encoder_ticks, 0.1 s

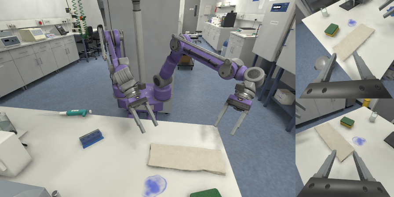R joints -26 15 98 20 41 146, 545 168 122, 48 53 -70, 74 -67 0, 55. L joints 45 26 96 52 82 90, 510 467 122, 55 -45 -70, -63 -78 0, 55. Torso joints 264. Camera 995 244 528, -85 -15 -51, -17 99 -2
1754,2218,3165,2272,2512,3711,55,2558,2343,3135,2644,2977,3066,55,264

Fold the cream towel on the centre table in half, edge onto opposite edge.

1747,2173,3167,2265,2512,3720,55,2582,2320,3137,2645,2998,3052,55,264
